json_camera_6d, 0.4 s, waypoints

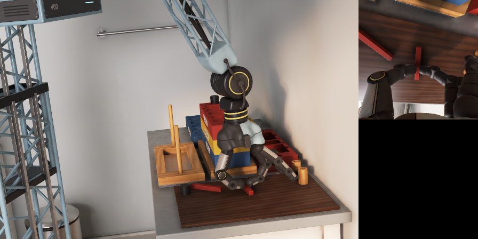R 174 171 1417, 17 96 24, 96 -21 18, 5, tips 0 -16 158, 30 114 165, 0 12 160, -30 117 163. Base. Camera 537, -9 -97 -24
{"arm": {"position": [0.174, 0.171, 1.417], "rotation": [-0.223, -0.206, 0.953, 0.961, -0.213, 0.178], "gripper": 0.005, "thumb": [0.000, -0.016, 0.158], "index": [0.030, 0.114, 0.165], "middle": [0.000, 0.012, 0.160], "ring": [-0.030, 0.117, 0.163]}, "base": [0.000, 0.000, 0.000]}

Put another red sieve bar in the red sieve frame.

{"arm": {"position": [0.170, 0.130, 1.407], "rotation": [-0.223, -0.206, 0.953, 0.961, -0.213, 0.178], "gripper": 0.000, "thumb": [0.000, -0.015, 0.157], "index": [0.030, 0.115, 0.165], "middle": [0.000, 0.009, 0.159], "ring": [-0.030, 0.115, 0.165]}, "base": [0.000, 0.000, 0.000]}
